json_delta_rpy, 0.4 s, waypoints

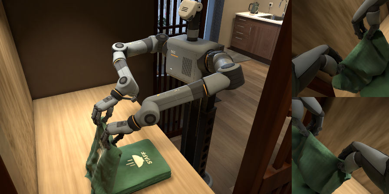R 696 42 300, 31 0 -95, 95 -4 31, 2, tips 15 42 122, 25 59 125, 6 61 126, -13 52 121. L 732 192 303, 26 -18 -95, -77 56 -32, 2, tips 20 -42 122, 25 -61 125, 6 -59 125, -13 -53 121. Base. Camera 1056 837 935, -54 -68 -50, -78 62 -1

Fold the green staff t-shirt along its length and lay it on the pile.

{"right": {"position": {"x": -54.4, "y": 11.6, "z": -52.7}, "rotation": {"roll": -0.2, "pitch": 2.5, "yaw": 0.2}, "grip": 0.00, "thumb": {"thumb_x": 6.4, "thumb_y": 26.6, "thumb_z": -13.1}, "index": {"index_x": -2.0, "index_y": -19.6, "index_z": -8.3}, "middle": {"middle_x": 0.0, "middle_y": -12.7, "middle_z": -6.0}, "ring": {"ring_x": -0.1, "ring_y": -0.3, "ring_z": -0.1}}, "left": {"position": {"x": -56.0, "y": 11.7, "z": -54.1}, "rotation": {"roll": -1.9, "pitch": -1.3, "yaw": -0.4}, "grip": 0.00, "thumb": {"thumb_x": 1.1, "thumb_y": -26.2, "thumb_z": -13.8}, "index": {"index_x": -2.0, "index_y": 20.3, "index_z": -8.6}, "middle": {"middle_x": 0.0, "middle_y": 10.7, "middle_z": -5.0}, "ring": {"ring_x": -0.2, "ring_y": -0.7, "ring_z": -0.1}}, "base": {"forward": -0.2, "left": 0.0, "turn_left": 0.0}}
